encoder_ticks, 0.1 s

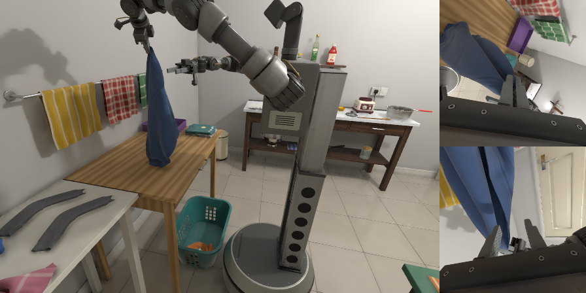R joints 96 45 -90 112 -7 2 95, 584 -43 602, 37 93 -9, -93 37 0, 44. L joints 131 6 -126 51 -27 64 14, 674 13 695, 15 -62 -77, 18 -74 64, 3. Torso joints 793. Base. Camera 129 993 714, 18 -89 -42, -98 -21 2
3138,2564,1019,3324,1972,2074,3126,44,3539,2112,610,2626,1739,2773,2207,3,793,0,0,2048

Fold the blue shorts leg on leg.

3138,2564,1019,3324,1972,2073,3126,44,3540,2113,611,2627,1739,2774,2207,0,793,0,0,2048
